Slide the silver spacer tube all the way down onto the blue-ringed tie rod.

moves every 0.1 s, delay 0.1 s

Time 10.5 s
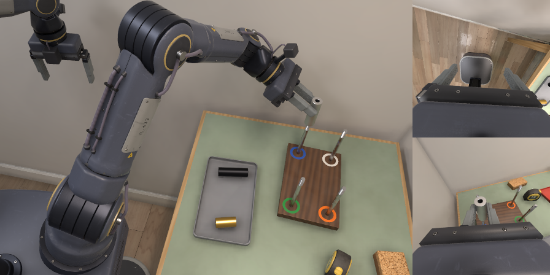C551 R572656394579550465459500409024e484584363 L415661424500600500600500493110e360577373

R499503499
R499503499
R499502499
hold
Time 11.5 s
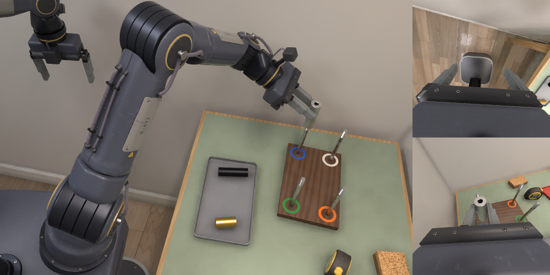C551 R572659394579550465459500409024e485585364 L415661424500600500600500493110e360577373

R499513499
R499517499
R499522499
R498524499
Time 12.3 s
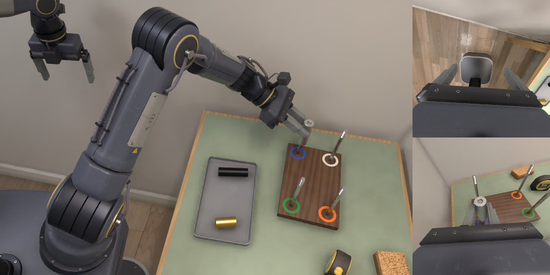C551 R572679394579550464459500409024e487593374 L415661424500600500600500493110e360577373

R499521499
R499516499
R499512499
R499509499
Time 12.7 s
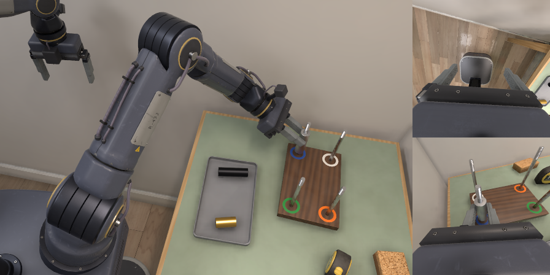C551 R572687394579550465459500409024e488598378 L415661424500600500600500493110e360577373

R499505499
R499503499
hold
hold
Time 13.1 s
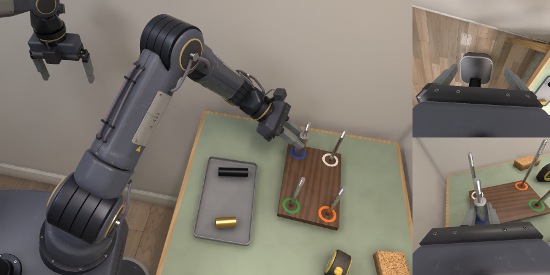C551 R572689394579550465459500409024e489599379 L415661424500600500600500493110e360577373

R499501499500500500524
hold
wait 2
R499500499
hold
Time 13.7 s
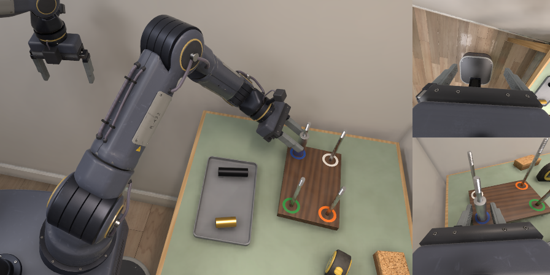C551 R572689394579550464459500409048e489600380 L415661424500600500600500493110e360577373

hold
hold
R497498500
R494496502e501497497
R489491504e498494495
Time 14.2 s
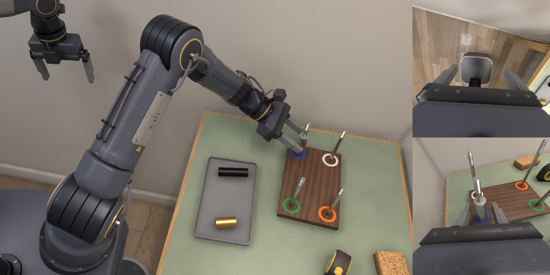C551 R571688394579550465459500409048e489599379 L415661424500600500600500493110e360577373

R483485506e492490495
R478479508
R477474509
R479471508
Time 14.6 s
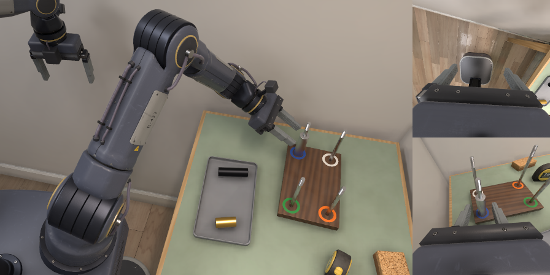C551 R564682397579550465459500409048e484593376 L415661424500600500600500493110e360578373

R481469507
R484470506
R489474504500500500500
R492480502
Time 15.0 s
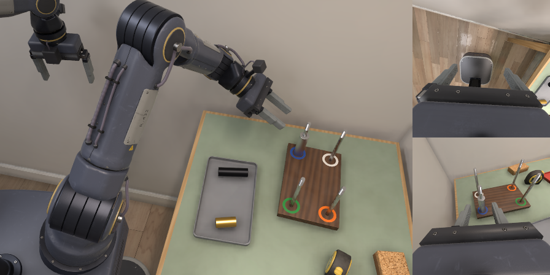C551 R557669400579550465459500409048e480586370 L415661424500600500600500493110e360578373

R495487501
R497493500
hold
R499498499
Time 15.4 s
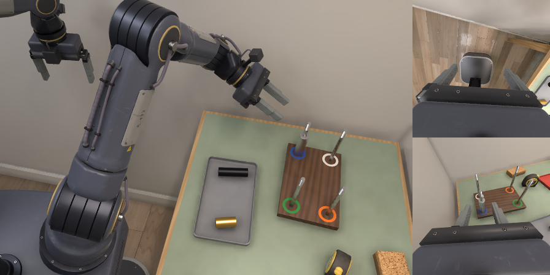C551 R555665401579550465459500409048e479585369 L415661424500600500600500493110e360578373

hold
hold
hold
hold
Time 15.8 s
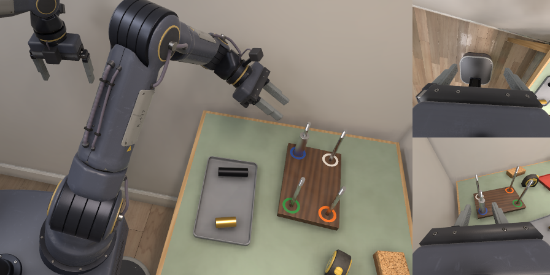C551 R555665401579550465459500409048e479585369 L415661424500600500600500493110e360578373

hold
hold
hold
hold
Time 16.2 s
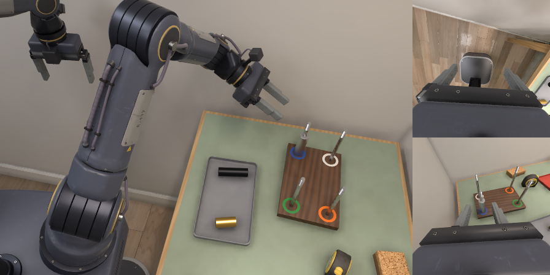C551 R555665401579550465459500409048e479585369 L415661424500600500600500493110e360578373

done
